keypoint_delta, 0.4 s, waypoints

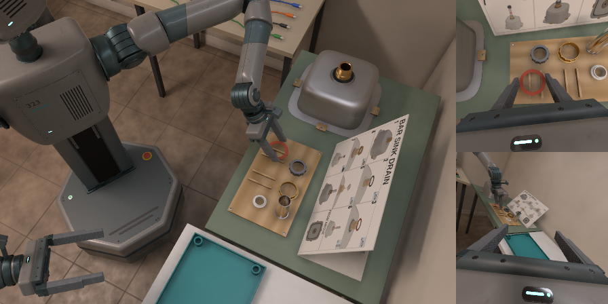R -334 951 265, 96 14 22, 26 -41 -88, 128. L 141 1160 674, 44 88 -18, -37 -1 -93, 71. Base. Camera 1194, -2 87 50, 100 2 0

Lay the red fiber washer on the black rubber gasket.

R500500500500499501500500501 L534423531511499512495498507 B500500500
